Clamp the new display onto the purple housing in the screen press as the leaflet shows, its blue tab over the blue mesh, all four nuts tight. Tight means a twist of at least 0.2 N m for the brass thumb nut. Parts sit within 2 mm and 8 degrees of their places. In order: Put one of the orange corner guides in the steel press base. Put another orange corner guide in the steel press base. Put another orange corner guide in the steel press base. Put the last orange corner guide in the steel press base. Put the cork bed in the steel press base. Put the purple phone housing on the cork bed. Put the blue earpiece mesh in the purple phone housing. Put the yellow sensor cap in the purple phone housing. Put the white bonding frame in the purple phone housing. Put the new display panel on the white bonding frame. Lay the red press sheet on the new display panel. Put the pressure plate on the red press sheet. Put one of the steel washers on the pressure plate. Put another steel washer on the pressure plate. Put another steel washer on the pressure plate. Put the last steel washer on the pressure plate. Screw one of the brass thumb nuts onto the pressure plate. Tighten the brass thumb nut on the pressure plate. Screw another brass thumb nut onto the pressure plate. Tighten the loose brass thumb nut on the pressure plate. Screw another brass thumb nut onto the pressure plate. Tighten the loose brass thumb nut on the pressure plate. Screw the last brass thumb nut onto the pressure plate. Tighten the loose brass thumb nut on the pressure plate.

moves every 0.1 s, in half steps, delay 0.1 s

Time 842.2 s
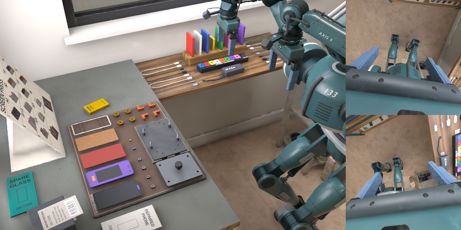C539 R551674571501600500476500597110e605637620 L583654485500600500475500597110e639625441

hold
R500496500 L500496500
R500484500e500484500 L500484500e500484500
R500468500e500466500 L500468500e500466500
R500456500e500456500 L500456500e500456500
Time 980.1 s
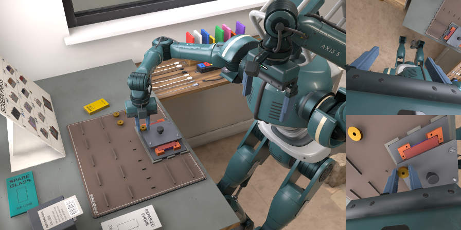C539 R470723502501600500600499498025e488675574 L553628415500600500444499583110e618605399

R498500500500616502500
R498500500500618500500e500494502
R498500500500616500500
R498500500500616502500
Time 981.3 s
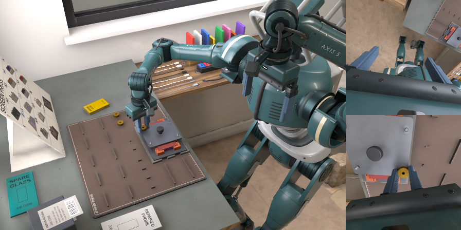C539 R470723502500600501412500453025e488677574 L552628415500600500444499583110e618605399

R498500500500568500500
R498500500500526500500
hold
hold
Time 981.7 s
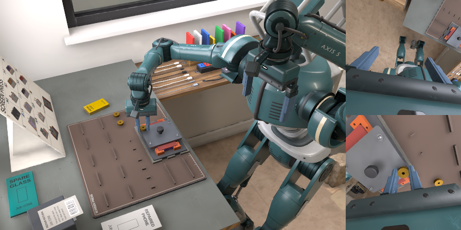C539 R470723502501600501400501493025e488676574 L553628415500600500444499583110e618605399

R498500500500490502510
R498500500500450502508
R500500500500406500500
R502500500500386500500
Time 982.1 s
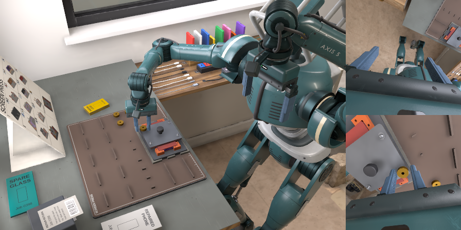C539 R469723502500600501405500468033e488676574 L552628415500600500444500583110e618605399

R500500500500384500500
R500500500500384500500
R500500500500384500500
R500500500502384500500
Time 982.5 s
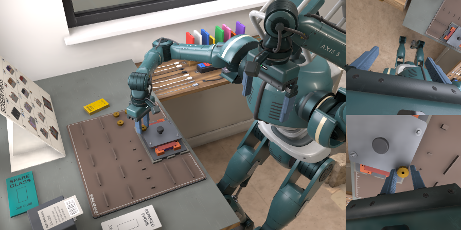C539 R469723502500600500464500407033e488676574 L552628415500600500444499583110e618605399

R500500500502384500500e498492498
R500500498500384500500
R500500500500384500500
R500500502500382500500
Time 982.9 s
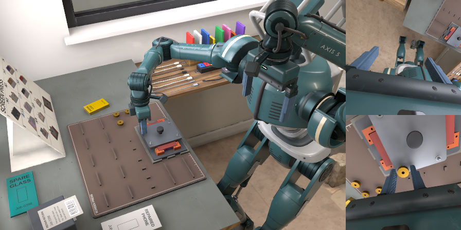C539 R469723501500600500549500413033e488675574 L552628415500600500444499583110e618605399

R500500500500382500500
R500500500500384500500
R500500500502384500500
R500500500502384500500
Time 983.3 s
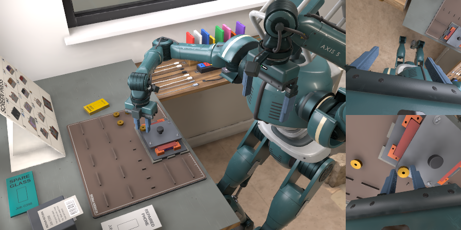C539 R469723501500600500598500482033e488676574 L552628415500600500444499583110e618605399

R500500500500384500500e500492502
R500500500500384498500
R500498500500384500500
R500500500500382500500
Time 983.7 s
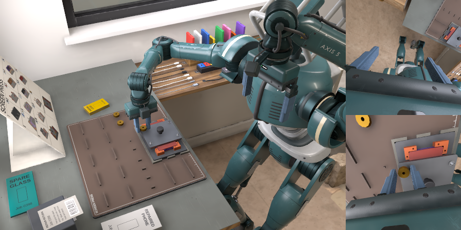C539 R469723501501600501577499564033e488675574 L552628415500600500444500583110e618605399

R500500500500382500500
R500500500502384500500
R500500500502384500500
R500500500500384500500e500490502
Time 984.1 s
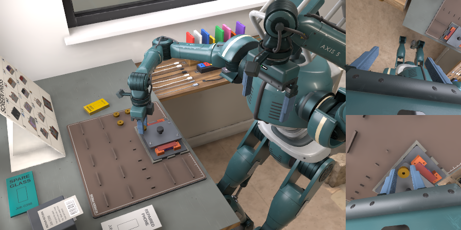C539 R469723501500600501499499600033e488675574 L552628415500600500444499583110e618605399

R500500500500384500500
R500500500500382500500
R500500500502392498500
R500500500500432500500
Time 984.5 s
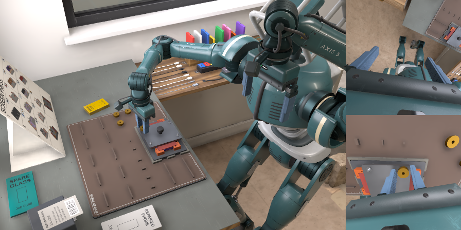C539 R469723502500600501422500563033e488674574 L552628415500600500444499583110e618605399

R500500500500476500500
hold
hold
R500500500500542500468
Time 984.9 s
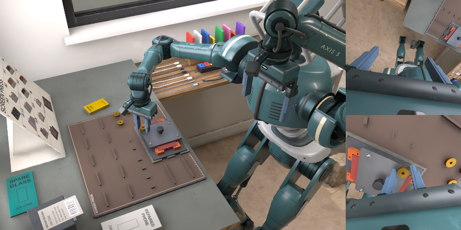C539 R469723502500600501411500546033e488674574 L552628415500600500444499583110e618605399

R500500498498584500500
R500500498498600500500
R500500500500600500500
R500500500500600500500
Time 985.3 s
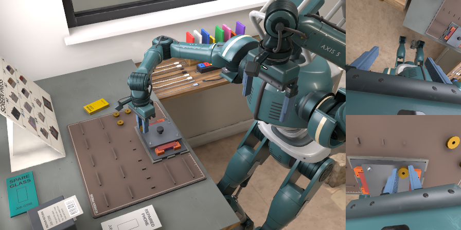C539 R469723501500600500453500588024e488674574 L552628415500600500444500583110e618605399

R500500500500600500500
R500500500500600500500e500498500
R500500500500600500500
R500500500500602502500
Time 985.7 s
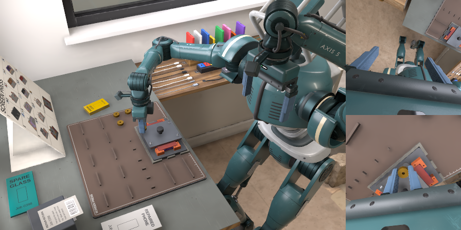C539 R469723502501600501526499597023e488674574 L552627415500600500444500583110e618605399

R500500500500600502500
R500500498500600500500
R500500498500598500500
R500500498500582500500e500496502
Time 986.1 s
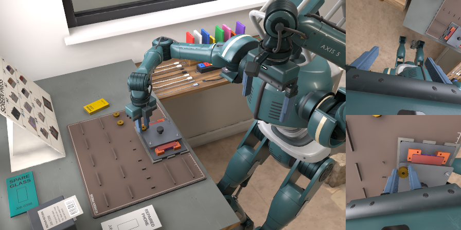C539 R470723502501600501585499552023e488675574 L552628415500600500444500583110e618605399

R500500498500568500500
R500500498500562502500
R500500498500560502500
R500500498500560502500
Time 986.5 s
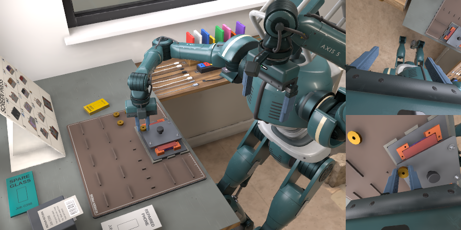C539 R470723502501600501600499503023e488675574 L552628415500600500444500583110e618605399

R498500498498558502500
R498500498498558502500
R498500498500560500500
R498500498500560500500
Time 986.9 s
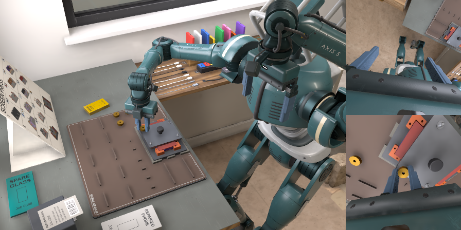C539 R470723502501600501591500459023e488676574 L553628415500600500444500583110e618605399

R498500498500560502500
R498500498500560502500
R498500498500560502500
R498500498500562502500
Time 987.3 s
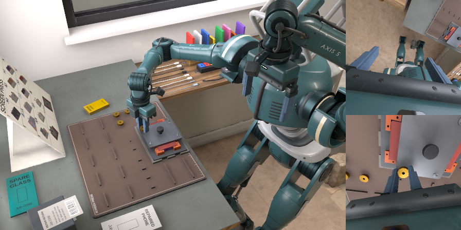C539 R470723502501600501565500424023e488676574 L552628415500600500444500583110e618605399

R498500498500560502500e500494502
R498500500500546502500
R500500500500494500500
hold
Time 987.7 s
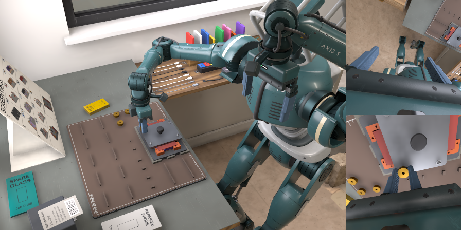C539 R470723502501600501536501407023e488675574 L552628415500600500444500583110e618605399

hold
hold
R500500500500496500500
R500500500500496500512
hold
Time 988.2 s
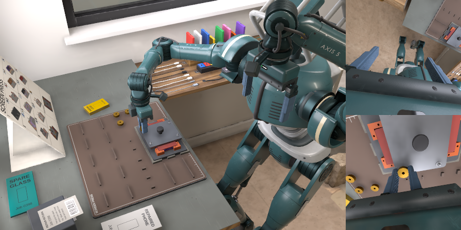C539 R470723502501600501543500410025e488675574 L552628415500600500444499583110e618605399

hold
hold
R500498500
R500480500
R500460502500496500500
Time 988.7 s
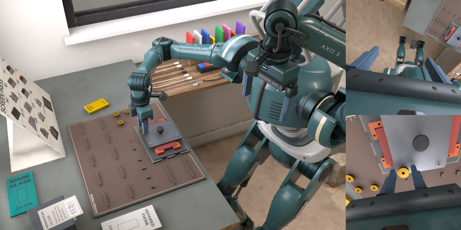C539 R470722502501600501544500410035e488675574 L552628415500600500444499583110e618605399

R488456523500464500500
R475466550500428500500
R465480568500410498500
R463494574502406498500
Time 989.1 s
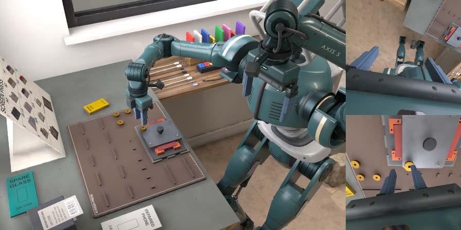C539 R466714509501600501573500432035e491672580 L552628415500600500444499583110e618605399

R463504574500404500500
R461508574500404500500
R463514574500404500500
R463522570500406500500
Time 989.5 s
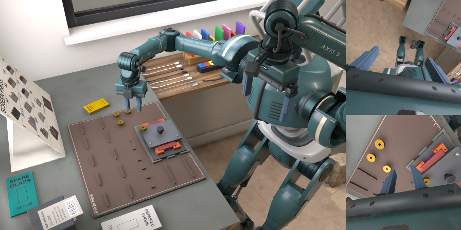C539 R457715525501600501600499496035e497671589 L552628415500600500444499583110e618605399

R468536564500404500500
R472548554500406500500
R482546535500426500500
R491536515500450500500
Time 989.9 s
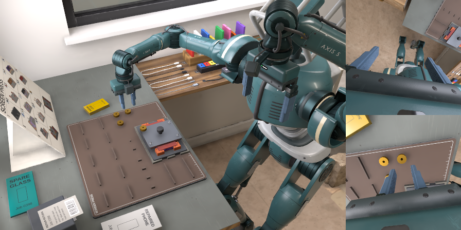C539 R451723538501600501579499561035e501671594 L552628415500600500444499583110e618605399

R498520504500474500500
R500508500
hold
hold
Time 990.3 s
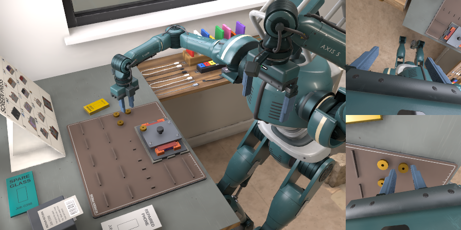C539 R450727539501600501568499573035e501672594 L552628415500600500444499583110e618605399

R500508498
R500518500500502500500
R500522500
R500520500
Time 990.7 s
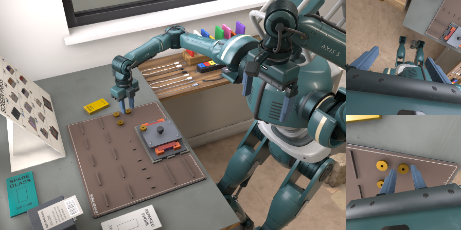C539 R450730539501600501569499573035e501672594 L552628415500600500444499583110e618605399

R500514500
hold
hold
hold
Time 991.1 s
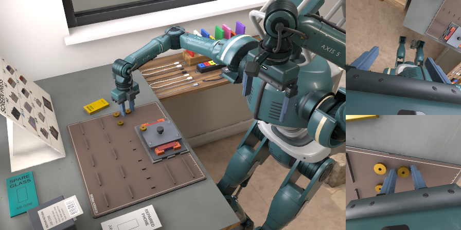C539 R450732539501600501569499573035e501673594 L552628415500600500444499583110e618605399

R500498500500500500484
hold
R500500500
hold
hold
